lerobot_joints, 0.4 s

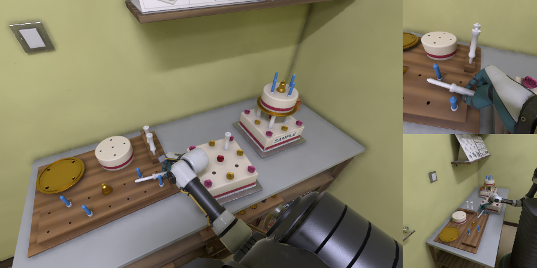R joints 3 10 101 15 -59 36, 499 -248 52, 20 43 -88, 91 -42 0, 5, tips 16 30 124, 18 57 126, 6 44 72, -10 40 64, -22 39 58. Torso joints 451. Base. Head -41 44. Camera 52 -57 717, 54 -47 -69, -66 -76 0
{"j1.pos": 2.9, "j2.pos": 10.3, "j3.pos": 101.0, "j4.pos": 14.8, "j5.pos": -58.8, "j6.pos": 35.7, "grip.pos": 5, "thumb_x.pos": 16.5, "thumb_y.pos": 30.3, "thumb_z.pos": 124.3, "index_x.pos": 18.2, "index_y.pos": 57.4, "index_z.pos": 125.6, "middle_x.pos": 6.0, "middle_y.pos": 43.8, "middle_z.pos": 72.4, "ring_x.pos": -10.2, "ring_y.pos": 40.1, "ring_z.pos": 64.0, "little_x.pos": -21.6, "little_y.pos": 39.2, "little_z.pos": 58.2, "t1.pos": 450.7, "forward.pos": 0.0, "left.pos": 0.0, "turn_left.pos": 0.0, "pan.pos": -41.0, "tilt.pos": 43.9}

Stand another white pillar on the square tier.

{"j1.pos": 3.1, "j2.pos": 10.5, "j3.pos": 102.6, "j4.pos": 14.7, "j5.pos": -60.6, "j6.pos": 36.2, "grip.pos": 0, "thumb_x.pos": 17.6, "thumb_y.pos": 53.6, "thumb_z.pos": 116.6, "index_x.pos": 20.0, "index_y.pos": 36.4, "index_z.pos": 116.5, "middle_x.pos": 6.0, "middle_y.pos": 43.8, "middle_z.pos": 67.9, "ring_x.pos": -10.1, "ring_y.pos": 40.0, "ring_z.pos": 59.8, "little_x.pos": -20.4, "little_y.pos": 40.2, "little_z.pos": 54.8, "t1.pos": 450.7, "forward.pos": 0.0, "left.pos": 0.0, "turn_left.pos": 0.0, "pan.pos": -40.9, "tilt.pos": 43.9}
